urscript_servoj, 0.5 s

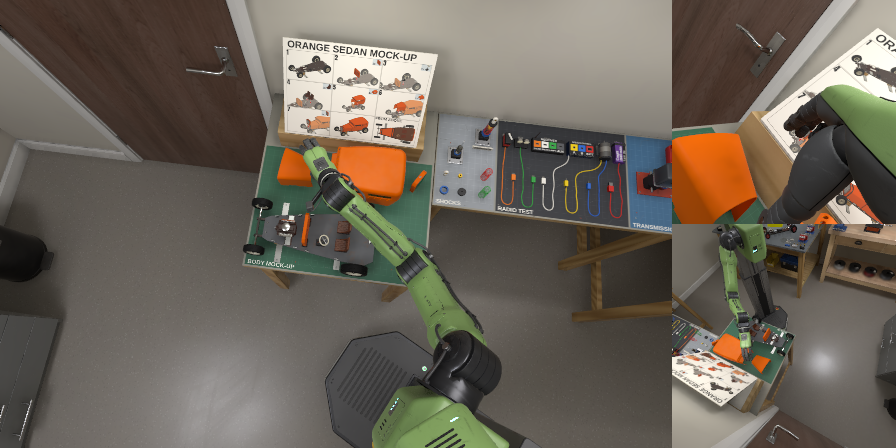R joints 27 28 83 -59 27, 656 -435 1019, 29 -21 -93, 82 -44 36, 96, tips 15 -12 123, 22 104 125, 4 106 125, -13 107 121. Torso joints 794. Base. Camera 302 -58 2220, 15 -21 -97, -82 -57 0
servoj([0.4759, 0.4963, 1.4560, -1.0381, 0.4666])
rq_move(0)
set_thumb([0.015, -0.012, 0.123])
set_index([0.022, 0.104, 0.125])
set_middle([0.004, 0.106, 0.125])
set_ring([-0.013, 0.107, 0.121])
set_torso([0.794])
set_base([0.000, 0.000, 0.0000])

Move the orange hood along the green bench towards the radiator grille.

servoj([0.5087, 0.4894, 1.3692, -1.0334, 0.7980])
set_thumb([0.015, -0.011, 0.123])
set_index([0.022, 0.106, 0.125])
set_middle([0.004, 0.105, 0.126])
set_base([0.000, 0.000, -0.0001])
